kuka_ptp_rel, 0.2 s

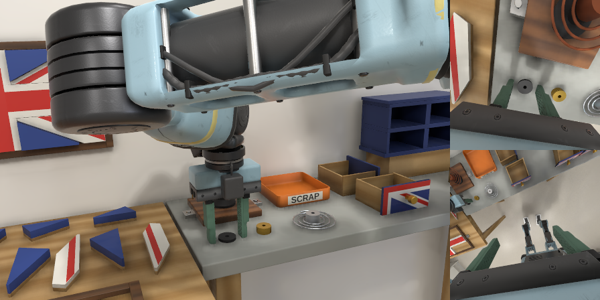R joints 131 0 -66 90 -72 112 -83, 361 59 376, 0 0 -100, 0 -100 0, 110. L joints 97 65 -90 97 81 -76 42, 483 403 12, 0 0 -100, 16 -99 0, 46. Torso joints 434. Camera -129 503 317, 96 -16 -25, -17 -98 -4

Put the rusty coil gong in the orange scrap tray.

R: PTP_REL {A1 0.01, A2 0.03, A3 0.02, A4 0.08, A5 0.03, A6 0.00, A7 0.06}
L: PTP_REL {A1 1.36, A2 0.60, A3 1.01, A4 1.19, A5 0.78, A6 -2.21, A7 0.27}
